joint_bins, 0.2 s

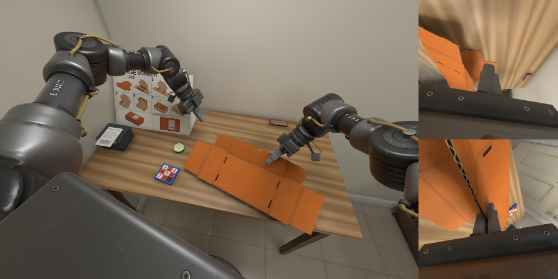R joints 85 -5 -122 37 -60 62 63, 562 -1 122, -45 47 -76, -84 5 53, 2. L joints 95 45 -115 75 -48 29 33, 616 325 161, 9 -48 -87, 99 -7 13, 0. Torso joints 794. Base. Head 27 49. Camera 120 36 686, 58 29 -76, 45 -89 0

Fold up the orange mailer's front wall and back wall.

129 157 176 191 120 63 146 0 128 128 128 128 128 128 128 0 128 128 128 128 128 128
